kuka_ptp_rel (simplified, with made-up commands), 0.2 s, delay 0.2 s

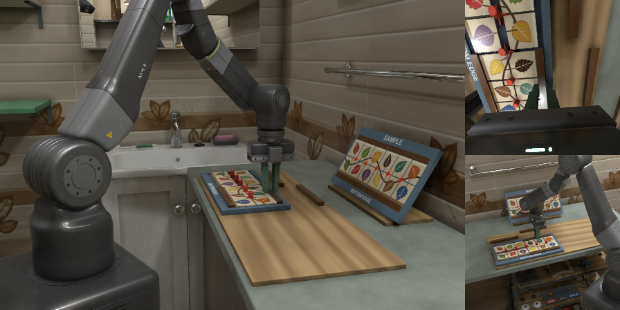R joints -7 41 87 0 51 -57, 563 -2 889, 0 0 -100, 89 -45 0, 14. Torso joints 440. Base. Camera -188 -773 1215, 62 76 -22, 77 -63 -1

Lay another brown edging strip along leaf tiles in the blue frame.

GRIP(29.3)
